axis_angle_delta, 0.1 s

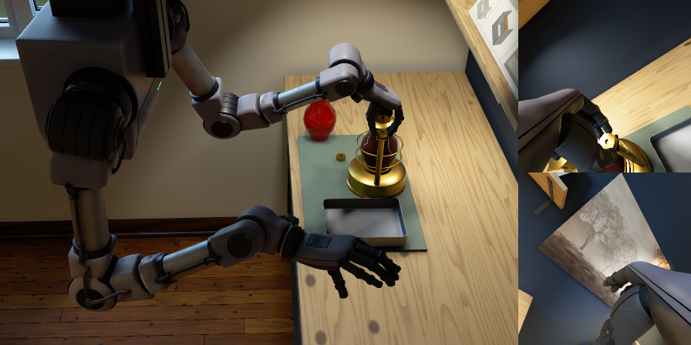R 505 -222 301, 65 -25 -72, 72 -12 69, 96, tips 15 -12 123, 26 105 124, 5 106 125, -16 106 122, -40 102 103. L 554 360 232, 1 -1 -100, -97 -25 0, 21, tips 14 -28 124, 22 -64 125, 5 -65 125, -11 -40 61, -27 -37 56. Base. Camera 430 -1086 1230, -10 78 -62, 99 11 -2

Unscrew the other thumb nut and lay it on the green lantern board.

right position: 0.0 0.1 0.0; rotation: 0.88 0.13 0.46 0.1
left position: -0.1 0.1 0.0; rotation: 0.07 0.02 -1.00 10.5; gripper: 2.1; thumb: 0.1 0.0 0.0; index: 0.0 -0.1 0.0; middle: 0.0 -0.1 0.0; ring: 0.0 0.0 0.1; little: 0.0 0.0 0.1
base: 0.0 0.0 0.0
